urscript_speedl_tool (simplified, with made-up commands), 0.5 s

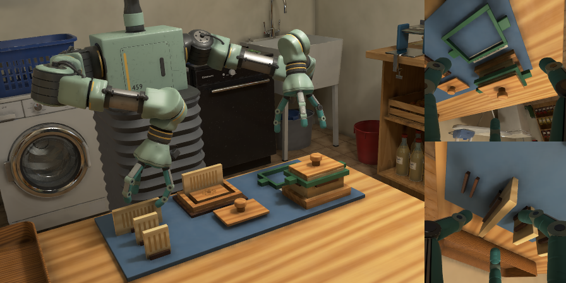R -220 520 1043, -38 91 -19, 45 0 -89, 77, tips 0 -46 147, 40 23 147, -41 23 146. L 226 446 1282, 1 91 -41, 89 17 41, 140, tips 0 78 147, 67 -39 147, -68 -39 147. Base. Camera 622, -3 35 94, 100 8 0

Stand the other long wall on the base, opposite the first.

right: speedl(in_tool([0.001, 0.001, 0.046, 0.00, 0.00, 0.00]), a=5)
right: rq_move(195)
right: set_thumb([0.000, 0.036, 0.000])
right: set_index([-0.028, -0.016, 0.000])
right: set_middle([0.026, -0.016, 0.000])
left: speedl(in_tool([0.000, -0.001, 0.000, 0.00, 0.00, 0.00]), a=5)
left: rq_move(4)
left: set_thumb([0.000, 0.000, 0.000])
left: set_index([0.000, 0.000, 0.000])
left: set_middle([0.000, 0.000, 0.000])
set_base([0.000, 0.000, 0.000])
